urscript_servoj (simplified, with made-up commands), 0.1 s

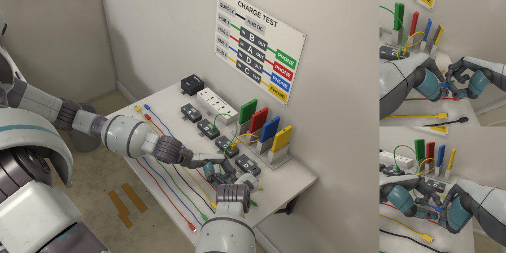R joints 30 61 -43 113 40 -43 56, 594 -261 841, 0 34 -94, 100 -1 0, 0, tips 24 43 134, 28 70 136, 9 56 80. L joints 40 20 -64 99 7 -35 101, 591 -232 847, 2 -85 -53, -100 -5 4, 11, tips 22 -36 153, 23 -80 155, 9 -54 93. Torso joints 543. Base. Camera 73 -696 1882, 41 55 -73, 80 -60 0
right: servoj([0.5319, 1.0607, -0.7454, 1.9734, 0.6908, -0.7583, 0.9689])
right: rq_move(255)
right: set_thumb([0.024, 0.043, 0.134])
right: set_index([0.028, 0.070, 0.136])
right: set_middle([0.009, 0.056, 0.080])
left: servoj([0.6981, 0.3512, -1.1128, 1.7362, 0.1185, -0.6023, 1.7613])
left: rq_move(231)
left: set_thumb([0.022, -0.036, 0.153])
left: set_index([0.023, -0.080, 0.155])
left: set_middle([0.009, -0.054, 0.093])
set_torso([0.543])
set_base([0.000, 0.000, 0.0000])

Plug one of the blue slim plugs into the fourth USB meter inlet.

right: servoj([0.5326, 1.0599, -0.7458, 1.9724, 0.6913, -0.7588, 0.9683])
right: rq_move(254)
right: set_thumb([0.025, 0.052, 0.129])
right: set_index([0.029, 0.061, 0.132])
right: set_middle([0.009, 0.056, 0.079])
left: servoj([0.7315, 0.3702, -1.1449, 1.7166, 0.1615, -0.5347, 1.7300])
left: rq_move(245)
left: set_thumb([0.022, -0.041, 0.153])
left: set_index([0.024, -0.076, 0.155])
set_base([0.000, 0.000, -0.0002])
